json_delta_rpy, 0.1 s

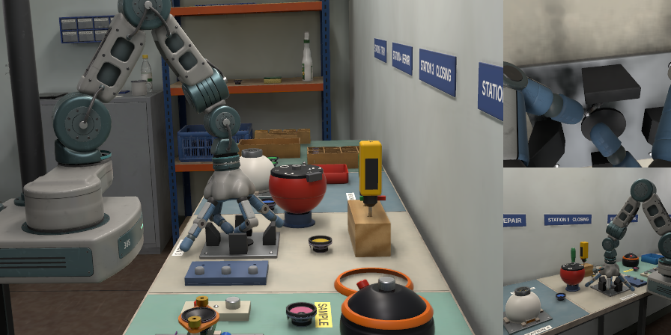R 341 247 6, 7 -8 -99, 64 -76 11, 17, tips 0 -18 127, 124 0 138, 0 18 128, -124 0 138. Base. Camera 508 -1192 467, -8 98 -20, 100 8 -4

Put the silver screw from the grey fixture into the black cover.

{"arm": {"position": {"x": -0.9, "y": -0.2, "z": -1.5}}}
